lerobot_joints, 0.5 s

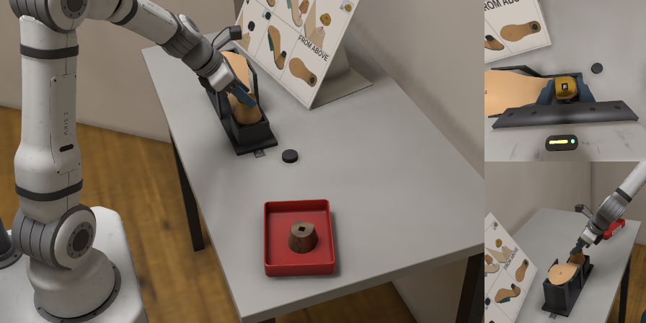R joints -43 15 119 -52 30 -93, 506 296 120, 57 -1 -82, -1 -100 0, 44. Torso joints 407. Camera 196 -874 957, 18 74 -65, 95 -30 -9
{"j1.pos": -43.0, "j2.pos": 15.4, "j3.pos": 118.5, "j4.pos": -52.4, "j5.pos": 29.9, "j6.pos": -93.4, "grip.pos": 40, "t1.pos": 407.0}

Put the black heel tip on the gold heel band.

{"j1.pos": -43.4, "j2.pos": 13.5, "j3.pos": 118.4, "j4.pos": -47.8, "j5.pos": 31.8, "j6.pos": -97.1, "grip.pos": 49, "t1.pos": 407.1}
